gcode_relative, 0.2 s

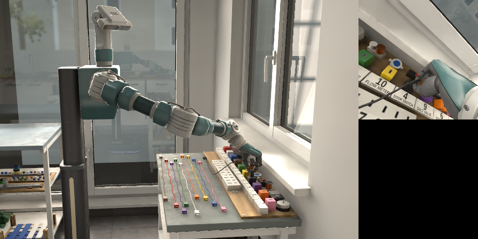R 689 -95 886, 6 0 -100, 100 0 6, 1, tips 14 35 124, 16 58 125, 6 44 74, -10 40 66, -21 39 60. Base. Camera 187 -1615 1434, 11 97 -20, 99 -11 1

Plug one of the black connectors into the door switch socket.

G91 G1 X0.2 Y0.5 Z3.1 A0.0 B0.0 C0.0 S0.3
